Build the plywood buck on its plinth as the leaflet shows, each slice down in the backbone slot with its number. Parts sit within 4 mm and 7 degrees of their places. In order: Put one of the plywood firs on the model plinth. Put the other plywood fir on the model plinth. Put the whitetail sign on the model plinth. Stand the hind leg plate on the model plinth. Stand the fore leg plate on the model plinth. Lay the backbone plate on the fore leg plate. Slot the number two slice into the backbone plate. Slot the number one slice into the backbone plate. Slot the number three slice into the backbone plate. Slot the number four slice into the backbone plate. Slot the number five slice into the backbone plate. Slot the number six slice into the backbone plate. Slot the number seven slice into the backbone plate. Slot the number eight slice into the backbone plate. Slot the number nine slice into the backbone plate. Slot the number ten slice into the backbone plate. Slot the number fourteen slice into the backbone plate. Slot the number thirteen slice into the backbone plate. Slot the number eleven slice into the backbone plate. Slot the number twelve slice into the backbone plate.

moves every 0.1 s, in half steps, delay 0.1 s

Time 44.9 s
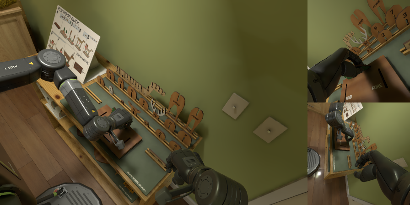C550 R535638297499600500481500598014t515532625i524561626m506561625r490540566l479539559e514604204 L495688368508596528436527428002t515463625i524446626m506446626r490458557l478459552e420629391

L506494506486500515500
L507496508485500513500
L505498509485500513500
L505496509485500513500
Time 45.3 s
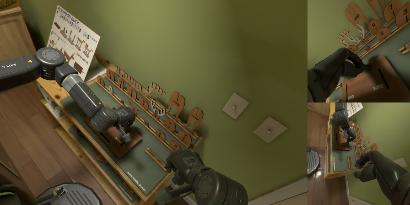C550 R535638297499600500481500598014t515532625i524561626m506561625r490540566l479539559e514604204 L497688370498598518434512426002t515463625i524446626m506446626r490458557l478459552e420627392

L507498508485500513500
L509498510482500516500t502490497
L511500507482500516500
L506500505485500507500
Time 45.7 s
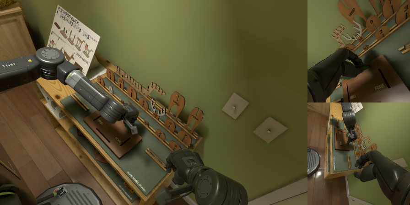C550 R535638297499600500481500598014t515532625i524561626m506561625r490540566l479539559e514604204 L499688371487599505433495426002t515463625i524446626m506446626r490458557l478459552e420627392

L499500502491500497500e494500506
L494500502496500493500
hold
hold
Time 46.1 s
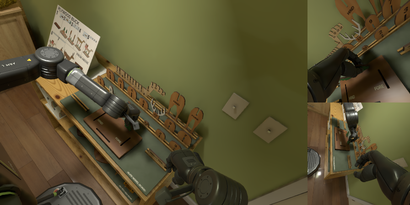C550 R535638297499600500481500598014t515532625i524561626m506561625r490540566l479539559e514604204 L499689371488599500433491426002t515463625i524446626m506446626r490458557l478459552e419627393

hold
L494500502496498495500
L491502505495496491500
L488504508492498488500
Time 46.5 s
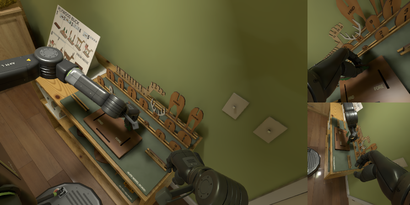C550 R535638297499600500481500598014t515532625i524561626m506561625r490540566l479539559e514604204 L499689372490599498434492426002t515463625i524446626m506446626r490458557l478459552e418627393

L490506507490500488500
L493510504
L498512501500500500500
L499508498
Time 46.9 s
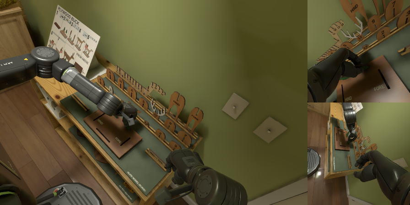C550 R535637297499600500481500598014t515532625i524561626m506561625r490540566l479539559e514604204 L498691373496600493434492426002t515463625i524446626m506446626r490458557l478459552e413630396

hold
hold
hold
Lt502492497i499504499m500503498
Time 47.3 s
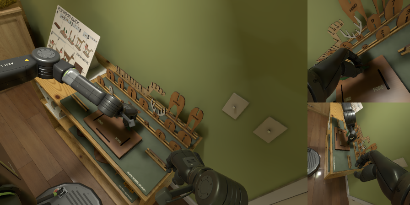C550 R535638297499600500481500598014t515532625i524561626m506561625r490540566l479539559e514604204 L498692372495600494434492426002t515463625i524447626m506446626r490458557l478459552e414630395

Lt500497500i500501500m500501500
Lt500501500i500499500m500499500
Lt500501500i500499500m500499500
Lt500502500i500498500m500498500
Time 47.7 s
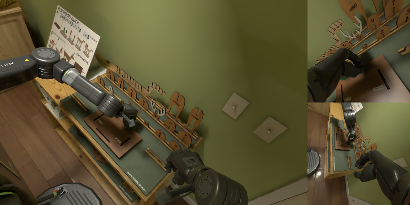C550 R535638297499600500481500598014t515532625i524561626m506561625r490540566l479539559e514604204 L498692372495600494434492426004t515465625i524446626m507445626r490458557l478459552e414630396

Lt500502500i500497500m500497500
Lt500505500i500494500m500494500r500501501l500500501
Lt500503499r500500503
Lt500501499r500500504l501503503
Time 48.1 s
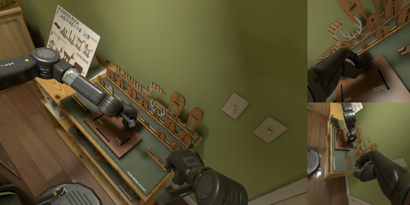C550 R535638297499600500481500598014t515532625i524561626m506561625r490540566l479539559e514604204 L498692372495600494434492426013t515468625i524441626m507440626r490458558l478459553e414630395

Li499499500r500501504l501503504
Lr500500503
Lr500500502
Lr500500502l501500501
Ll501500501
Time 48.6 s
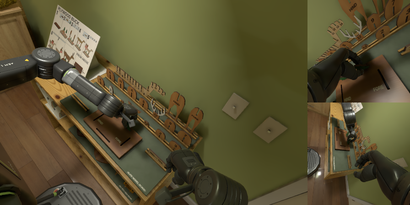C550 R535638297499600500481500598014t515532625i524561626m506561625r490540566l479539559e514604204 L498692372495600494434492426014t515468624i523439626m507438626r490458563l479462557e414630395

Lr500500502
R497496503 L498496501r500501501l500499501
R495492516500508500500 L498478501r500501501
R493492533500518500500 L496454499r500501501l500499501
R494512554499528498500 L494432502500502500500e497458511
R493540567499532498500e521486533 L487422504500506500500
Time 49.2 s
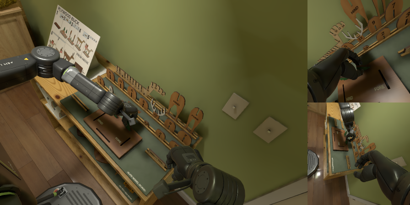C550 R535637300499600500487500599014t515532625i524561626m506561625r490540566l479539559e515602205 L498687372495600494434493426014t515468624i523439626m507438626r490460565l479461559e414628396

R492560569500536500500 L465420515499516498500l500500501
R492570569500538500500 L439426527499524498500
R491572567501540498500e526492553 L423432536501528498500
R492574563501540498500 L419438535501530498500
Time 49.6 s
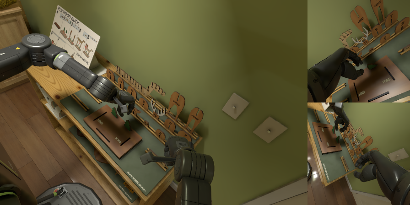C550 R535648314499600499513501599014t515532625i524561626m506561625r490540566l479539559e520598214 L491672375496600495426493433014t515468624i523439626m507438626r490460566l479461560e406619403

R492580557502540499500 L415444536500530500500
R494582554502538499500e528514571 L415446536500530500500
R494586550502540499500 L415448538499530498500
R497588545501540498500 L414450539499530498500
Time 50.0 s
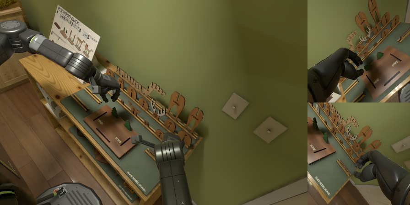C550 R533665327499600499540501592014t515532625i524561626m506561625r490540566l479539559e526598228 L474660383496600497413495450014t515468624i523439626m507438626r490460566l478461560e384613411

R497584537501536498500 L412452539499530498500e384478502
R496576526499532498500 L412454539501528498500
R498562513499528498500 L410454540502528499500
R498544507501520498500 L409456538500530500500
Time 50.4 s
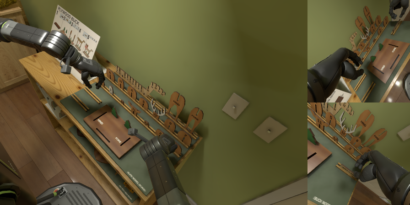C550 R533683335500600499562501578014t515532625i524561626m506561625r490540566l479539559e530605243 L456650392498600498405497470014t515468624i523439626m507438626r490460566l478461560e359609411

R500524500502510499500 L412458539499530498500
R499508498 L410460540499528498500
L410466540500528500500
L412470539500528500500
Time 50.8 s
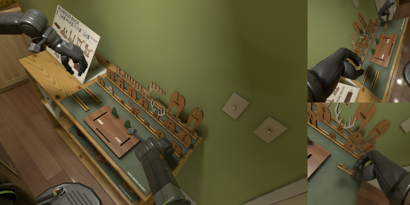C550 R533690336500600500569500572014t515532625i524561626m506561625r490540566l479539559e531609247 L437641401499600499400499491014t515468624i523439626m507438626r490460566l478461560e337609406

L421476537500526500500
L432486531502522499500
L452500521500516500500
L469510514500512500500
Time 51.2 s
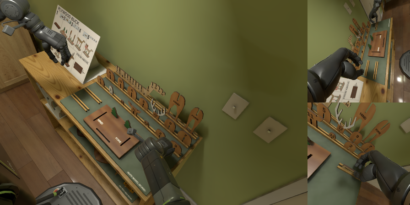C550 R533689336500600500569500572014t515532625i524561626m506561625r490540566l479539559e531609247 L420636409500600500400500510014t515468624i523439626m507438626r490460566l478461560e324610399

L485510505
L494502500
L499498498
hold
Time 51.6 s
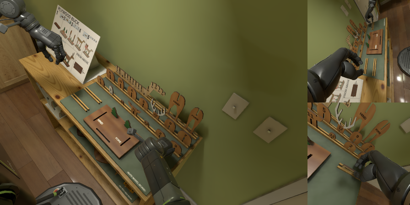C550 R533689336500600500569500572014t515532625i524561626m506561625r490540566l479539559e531609247 L416638411500600500401500515014t515468624i523439626m507438626r490460566l478461560e320610396

hold
hold
L501498498
R501500498
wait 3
R492508507498500501500
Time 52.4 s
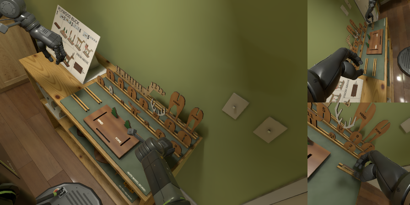C550 R533690336500600500569500572014t515532625i524561626m506561625r490540566l479539559e531609247 L416638411500600500401500515014t515468624i523439626m507438626r490460566l478461560e321610397

R484518515
R481526520e501510537 L501498498
R484530517
R488530510499500502500 L499498498500502500500
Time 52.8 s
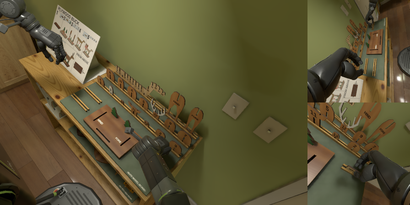C550 R530694340500600499569501572014t515532625i524561626m506561625r490540566l479539559e531611252 L416638410500600500401500515014t515468624i523439626m507438626r490460566l478461560e321610397

R495524504
R498512501
hold
hold
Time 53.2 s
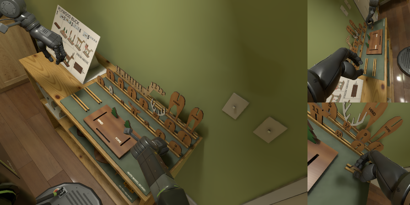C550 R529698341499600498569502572014t515532625i524561626m506561625r490540566l479539559e531613255 L416638410500600500401500516014t515468624i523439626m507438626r490460566l478461560e321610397

Rt500504500i500497500m500498500
Rt500506500i500494500m500496500
Rt500506500m500496500
Rt500506500i500494500m500495500
Rt500502500i500497500m500495500
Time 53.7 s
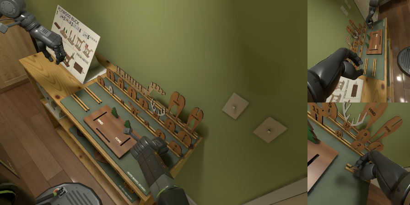C550 R528698341499600498569502572005t515537625i524557626m506558625r490540566l479539559e531613255 L416638410500600500401500516014t515468624i523439626m507438626r490460566l478461560e321610397

Rt500500499i500499499m500495500
Rt500507498i499496498m500499499
Rt501512496i499495498m500499498r500500497l500500498
hold
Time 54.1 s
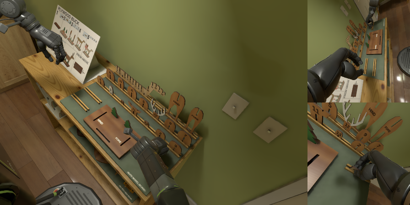C550 R529698341499600498569502572003t515538625i524555625m506556626r490540566l479539559e531613255 L416638410500600500401500516014t515468624i523439626m507438626r490460566l478461560e321610397

Rt501510497m500497498r500500497l500500497
Rr500500497
Ri498494498r500500497l500500498
Rr500500497l500501498
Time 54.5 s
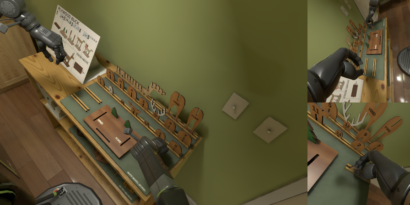C550 R529698341499600498569502572002t515539625i524556626m507556625r490540561l479540556e531613255 L416638410500600500401500516014t515468624i523439626m507438626r490460566l478461560e321610397

R499496498
R501478498t501509497r500501498l500501498
R496458499
R472456513494500502500
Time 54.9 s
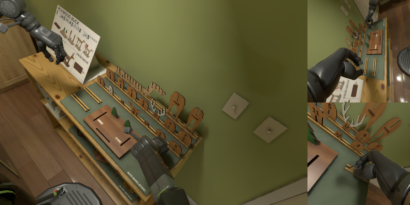C550 R529696341499600498569502572002t515539625i524556626m507556625r490541559l478541553e531613255 L416638411500600500401500516014t515468624i523439626m507438626r490460566l478461560e321610397

R445466525489500505500r499501499l500500499e497472551 Le500502500
R422472538486500508500e492474576
R411476544483500512500e486480586
R404480548481498512500e479484596 Le502498499
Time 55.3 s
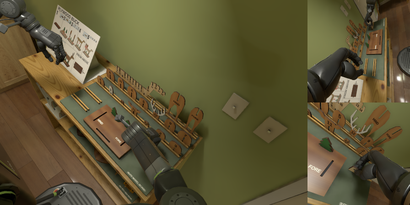C550 R516689347494599490569511572002t515539625i524555626m507556625r490541558l478541552e530607263 L416638410500600500401500516014t515468624i523439626m507438626r490460566l478461560e321610397

R399484547481498512500e472488600
R399486547481498512500e464490601
R399492547481498512500 L501500496e502500499
R405494544483498512500 Le502496499
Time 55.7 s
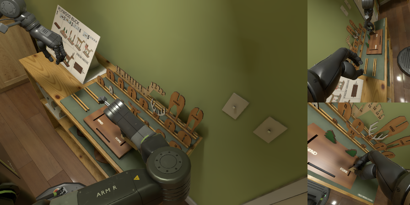C550 R494686357486596476566527570002t515539625i524555626m507557625r490542558l478541552e524605284 L416638411500600500401500516014t515468624i523439626m507438626r490460566l478461560e321610397

R406494543485500511500
R417506538484500509500
R429506534488498508500
R444514523490498507500
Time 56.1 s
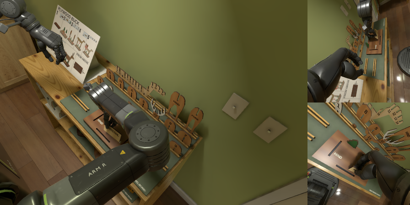C550 R475686365479591464564540566002t515539625i524555626m507557625r490542558l478541552e514606302 L416638411500600500401500516014t515468624i523439626m507438626r490460566l478461560e321610397

R459516517494500506500
R478518509495500504500
R490514503
R498508499
